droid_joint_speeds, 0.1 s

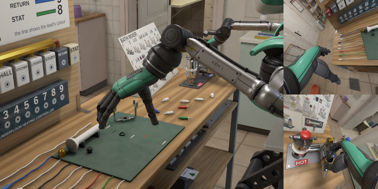R joints 62 87 -61 86 63 -57 45, 499 -596 105, 0 0 -100, 79 -61 0, 38, tips 15 21 124, 24 73 125, 6 73 125, -10 40 66, -22 39 59. L joints 101 121 -68 130 83 -82 36, 312 493 274, 1 0 -100, -88 -47 -1, 96, tips 15 12 123, 21 -106 124, 4 -106 125, -13 -107 122, -28 -104 102. Torso joints 270. Base. Camera -103 1175 648, 46 -81 -36, -87 -49 0

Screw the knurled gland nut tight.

[0.00, 0.00, 0.00, 0.01, -0.03, -0.02, 0.05, 0.74, 0.000, 0.000, 0.000, 0.000, 0.000, 0.000, 0.000, 0.000, 0.000, 0.000, 0.000, 0.000, 0.000, 0.000, 0.000, 0.00, 0.00, 0.00, 0.00, 0.00, 0.00, 0.00, 0.00, 0.000, 0.000, 0.000, 0.000, 0.000, 0.000, 0.000, 0.000, 0.000, 0.000, 0.000, 0.000, 0.000, 0.000, 0.000, 0.000, 0.000, 0.000, 0.00]
